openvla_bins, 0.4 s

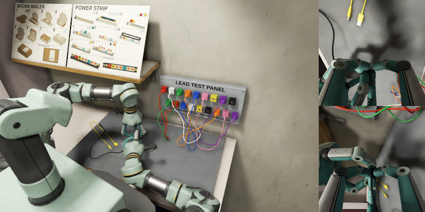R -118 142 1027, -8 -48 88, -24 86 45, 6, tips 0 -11 132, 10 6 132, -8 6 131. L -116 140 1042, 6 81 58, 1 -59 81, 9, tips 0 12 131, 11 -7 132, -11 -6 132. Base. Camera 799, -6 -83 -56

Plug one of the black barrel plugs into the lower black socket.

128 128 128 128 128 128 0 128 129 127 127 128 127 129 128 127 105 113 128 144 131 122 37 128 133 129 133 126 128 124 126 128 128 128 128
